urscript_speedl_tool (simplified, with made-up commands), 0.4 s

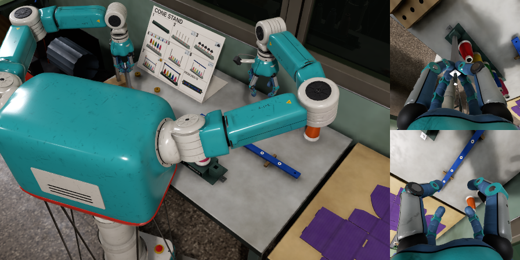R 211 794 944, 0 100 -1, 77 0 64, 57, tips 0 -36 123, 36 0 123, 0 35 123, -36 0 123. L -268 849 1133, 1 100 -1, 66 0 75, 7, tips 0 9 123, 9 0 123, 0 -11 123, -12 0 123. Base. Camera 1116, -1 72 69, 100 1 0

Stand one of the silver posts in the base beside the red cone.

right: speedl(in_tool([0.000, 0.000, 0.000, 0.00, 0.00, 0.00]), a=5)
right: rq_move(139)
right: set_thumb([0.000, 0.000, 0.000])
right: set_index([0.000, 0.000, 0.000])
right: set_middle([0.000, 0.000, 0.000])
right: set_ring([0.000, 0.000, 0.000])
left: speedl(in_tool([0.001, 0.000, 0.025, 0.00, 0.00, 0.00]), a=5)
left: rq_move(255)
left: set_thumb([0.000, 0.000, 0.000])
left: set_index([0.000, 0.000, 0.000])
left: set_middle([0.000, 0.000, 0.000])
left: set_ring([0.000, 0.000, 0.000])
set_base([0.000, 0.000, 0.000])
